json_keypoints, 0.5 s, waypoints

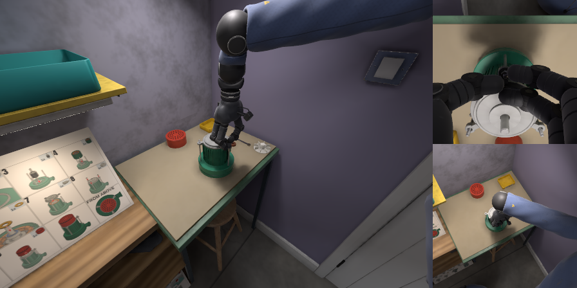R 636 -133 163, 0 0 -100, -57 82 0, 0, tips 0 -13 159, 15 12 161, -15 3 158. Base. Head -8 36. Camera 142 -18 537, 80 -12 -59, -15 -99 0
{"arm": {"points": [636.5, -133.4, 282.6, 642.2, -141.5, 162.6, 630.8, -125.1, 162.6], "thumb": [0.0, -12.7, 159.3], "index": [15.2, 11.8, 161.4], "middle": [-15.2, 3.3, 157.6]}, "base": [0.0, 0.0, 0.000], "head": [-0.147, 0.632]}

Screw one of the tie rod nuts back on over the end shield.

{"arm": {"points": [636.8, -141.0, 282.3, 634.1, -150.4, 162.3, 640.5, -131.4, 162.3], "thumb": [0.0, -5.9, 154.7], "index": [15.2, 2.2, 156.4], "middle": [-15.2, 3.1, 157.6]}, "base": [0.0, -0.1, 0.000], "head": [-0.145, 0.632]}
